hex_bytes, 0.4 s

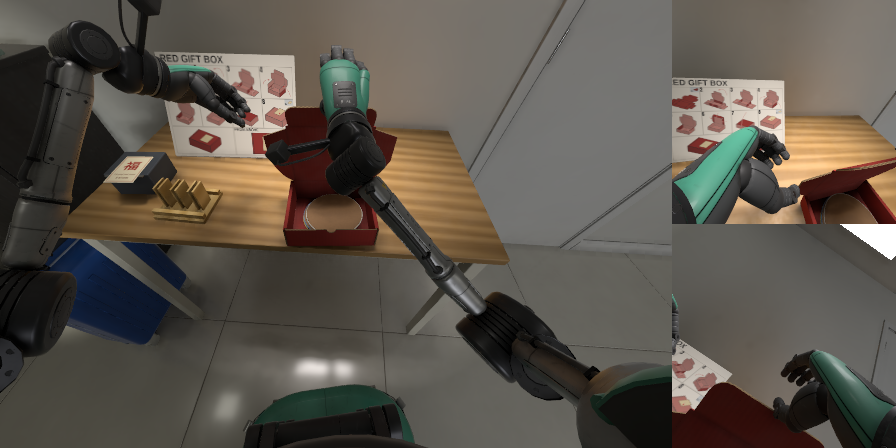R -8 181 472, -9 44 89, -4 -90 44, 35, tips 16 35 121, 21 86 125, 4 85 125, -12 86 121, -28 88 109. L -193 232 484, 66 75 6, 10 0 -100, 37, tips 15 -21 125, 21 -72 125, 4 -73 125, -13 -73 122, -27 -75 109. Base. Camera 1247, 2 77 64, 100 -2 0

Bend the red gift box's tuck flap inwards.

6F465679885781C80F18D8077807DF8007E68008007EC8008007EC8008008008008007FC8048008008009D9800800800800800800800800800800800800800800800803800801
